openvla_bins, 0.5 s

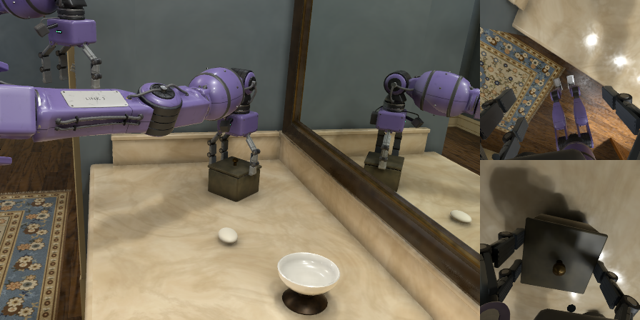R -14 19 1411, -6 94 34, 79 25 -56, 113. L -422 -191 1247, -6 94 34, 87 22 -45, 128. Camera 584, 6 -94 -34

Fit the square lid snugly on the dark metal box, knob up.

127 135 131 128 128 128 205 128 128 128 128 128 128 255
